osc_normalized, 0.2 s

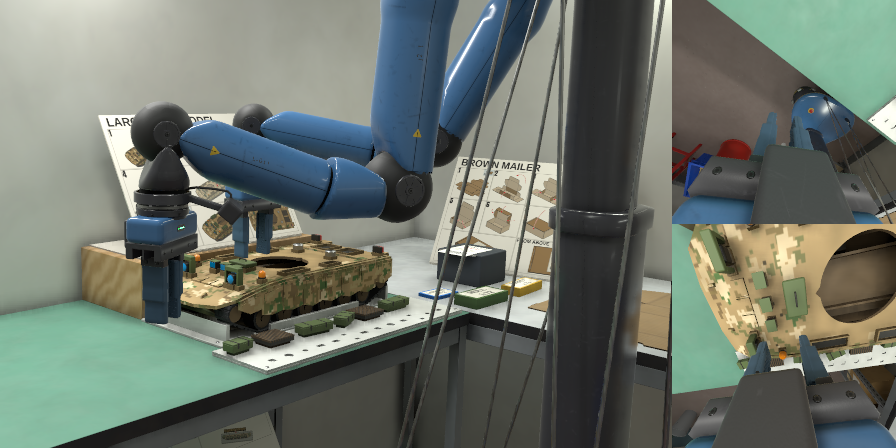R 491 48 142, 0 0 -100, -14 -99 0, 43. L 276 482 155, 0 0 -100, 28 -96 0, 22. Base. Camera -486 1229 444, 55 -82 -16, -83 -56 3

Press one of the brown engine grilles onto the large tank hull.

[-0.255, 0.169, -0.060, 0.000, 0.000, 0.000, -0.37, 0.000, 0.000, 0.000, 0.000, 0.000, 0.000, 0.53, 0.000, 0.000, 0.000]
